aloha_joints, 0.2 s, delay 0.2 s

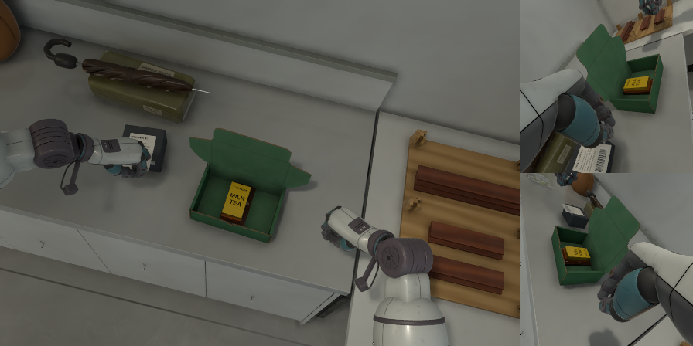R joints 25 54 -10 105 81 -68 -33, 615 -361 200, 8 10 -99, 63 77 13, 0, tips 20 50 152, 30 64 155, 6 64 154. L joints 71 61 -77 114 71 -40 3, 619 163 205, 9 -11 -99, -63 76 -14, 0, tips 21 -50 153, 30 -65 155, 6 -63 153. Torso joints 560. Base. Camera 178 -191 1342, 43 4 -90, 29 -95 9
[1.242, 1.069, -1.343, 1.992, 1.245, -0.698, 0.053, 0.00, 0.021, -0.050, 0.153, 0.030, -0.065, 0.155, 0.006, -0.063, 0.153, 0.429, 0.939, -0.178, 1.831, 1.414, -1.183, -0.581, 0.00, 0.020, 0.050, 0.152, 0.030, 0.064, 0.155, 0.006, 0.064, 0.154, 0.560, 0.000, 0.000, 0.000]

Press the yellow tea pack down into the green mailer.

[1.241, 1.068, -1.343, 1.989, 1.249, -0.696, 0.048, 0.00, 0.022, -0.053, 0.152, 0.030, -0.062, 0.154, 0.006, -0.063, 0.153, 0.466, 0.916, -0.212, 1.844, 1.378, -1.191, -0.539, 0.00, 0.021, 0.052, 0.152, 0.030, 0.062, 0.154, 0.006, 0.063, 0.154, 0.560, 0.000, 0.000, 0.000]
